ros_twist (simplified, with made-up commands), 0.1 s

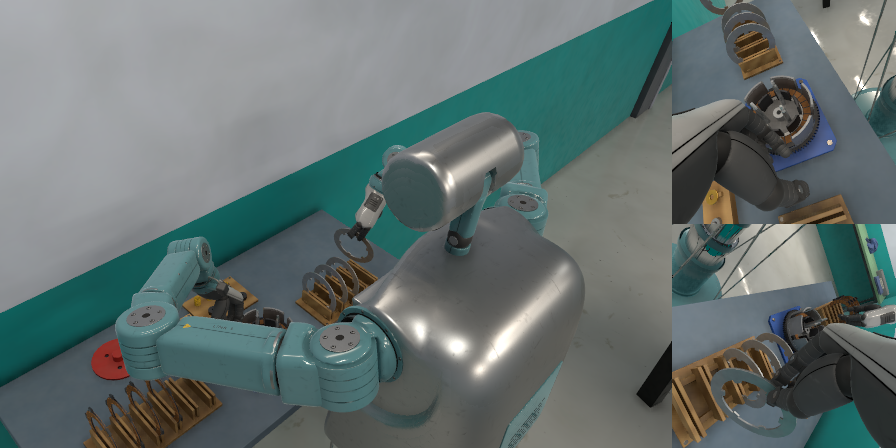R 435 -287 201, 32 -6 -95, -29 94 -16, 0, tips 15 40 124, 21 51 126, 1 51 125. L 428 147 154, -33 33 -89, -16 90 39, 20, tips 15 -23 124, 15 -71 126, 7 -44 75. Base. Camera -261 653 1142, 50 -61 -62, -72 -69 9

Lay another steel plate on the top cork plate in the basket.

right_twist: {linear: {x: -0.006, y: 0.033, z: 0.067}, angular: {x: -0.25, y: -0.43, z: 0.52}}
right_gripper: {position: 0.000}
right_thumb: {thumb_x: 0.000, thumb_y: 0.000, thumb_z: 0.000}
right_index: {index_x: 0.000, index_y: 0.000, index_z: 0.000}
right_middle: {middle_x: 0.000, middle_y: 0.000, middle_z: 0.000}
left_twist: {linear: {x: -0.007, y: 0.047, z: 0.002}, angular: {x: 0.38, y: -0.08, z: 0.13}}
left_gripper: {position: 0.020}
left_thumb: {thumb_x: 0.000, thumb_y: 0.000, thumb_z: 0.000}
left_index: {index_x: 0.000, index_y: 0.000, index_z: 0.000}
left_middle: {middle_x: 0.000, middle_y: 0.000, middle_z: 0.000}
cmd_vel: {linear: {x: 0.000, y: 0.000}, angular: {z: 0.00}}
